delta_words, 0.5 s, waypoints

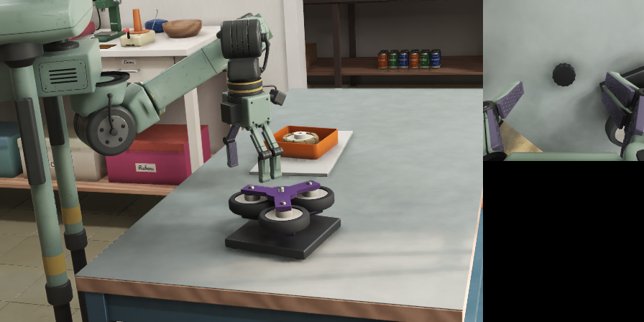R -18 474 1431, 0 100 0, 58 0 -81, 107. Base. Camera 543, -2 30 95, 100 7 0

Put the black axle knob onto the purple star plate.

R down 46 tipaway 0 close 49
